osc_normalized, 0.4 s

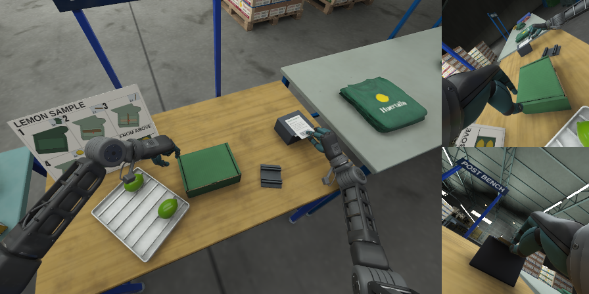R 548 -544 82, 91 7 -41, 41 4 91, 0, tips 15 39 124, 17 52 126, 6 43 74, -10 40 66. L 599 8 144, 6 -17 -98, -30 94 -18, 14, tips 15 -26 125, 15 -67 125, 6 -44 74, -10 -40 66. Camera 226 -26 728, 51 -20 -83, -37 -93 0

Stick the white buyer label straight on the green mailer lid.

[0.000, 0.000, 0.000, 0.000, 0.000, 0.000, 0.99, 0.006, 0.048, -0.019, 0.011, -0.048, -0.020, 0.000, 0.000, -0.028, 0.000, 0.000, -0.023, 0.000, 0.000, 0.000, 0.000, 0.000, 0.000, 0.70, 0.000, 0.000, 0.000, 0.000, 0.000, 0.000, 0.000, 0.000, 0.000, 0.000, 0.000, 0.000]
